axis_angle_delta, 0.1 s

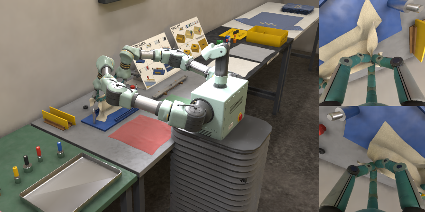R 680 -29 926, 30 1 -95, -1 100 1, 6, tips 0 1 144, 12 10 144, -11 11 144. L 679 157 926, 30 0 -95, 0 100 0, 3, tips 0 8 144, 9 -6 143, -8 -6 142. Base. Camera -584 1399 1822, 50 -73 -48, -82 -57 0

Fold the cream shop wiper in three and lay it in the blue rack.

right position: -0.4 -0.3 -1.9; rotation: -0.67 -0.65 -0.35 0.3; gripper: 1.2; thumb: 0.0 1.8 -1.3; index: -2.1 -1.5 -1.5; middle: 2.2 -1.7 -1.7
left position: -0.4 -0.1 -1.9; rotation: -0.04 -0.76 0.65 0.2; gripper: 0.7; thumb: 0.0 -1.7 -1.0; index: -2.1 1.3 -1.5; middle: 1.8 1.2 -1.4
base: 0.0 0.0 0.0
